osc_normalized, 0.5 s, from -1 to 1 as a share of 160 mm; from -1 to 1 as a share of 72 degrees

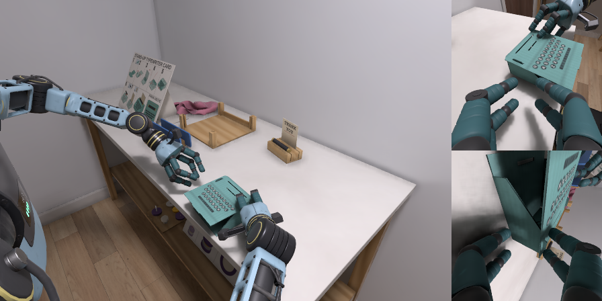R 531 -81 40, 50 71 -50, 10 52 85, 53, tips 19 -31 131, 19 39 131, -19 33 131, -19 -33 131. L 489 114 67, 32 -74 -59, -92 -40 0, 25, tips 19 20 131, 19 -20 131, -19 -20 131, -19 21 131. Base. Camera 166 -427 528, 54 66 -52, 77 -64 -2

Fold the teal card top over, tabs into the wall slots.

[0.006, 0.001, 0.129, 0.000, 0.000, 0.000, 0.29, -0.003, 0.001, -0.002, 0.000, -0.028, -0.006, 0.000, 0.000, 0.000, 0.000, 0.000, 0.000, 0.002, 0.001, -0.001, 0.000, 0.000, 0.000, 0.57, 0.000, 0.000, 0.000, 0.000, 0.000, 0.000, 0.000, 0.000, 0.000, 0.000, 0.000, 0.000, 0.000, 0.000, 0.000]
